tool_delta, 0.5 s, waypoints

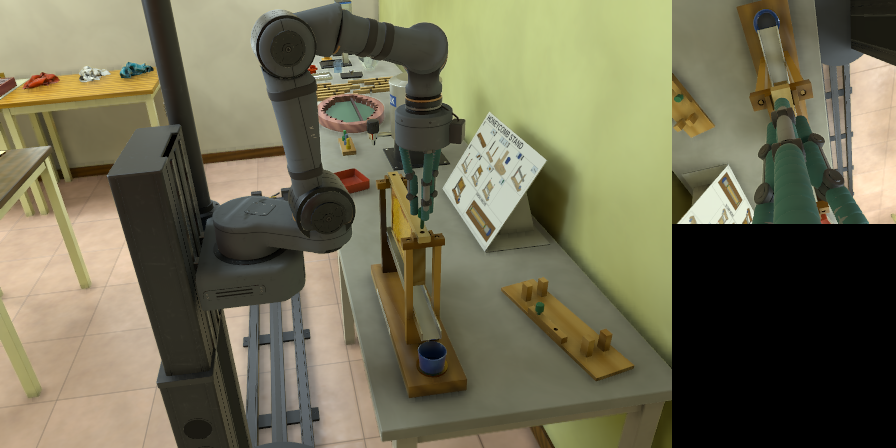R 132 505 940, 0 100 0, -80 0 -60, 17. Base. Camera 865, -3 49 87, 100 7 0

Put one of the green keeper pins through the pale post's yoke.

R500501507505502500492
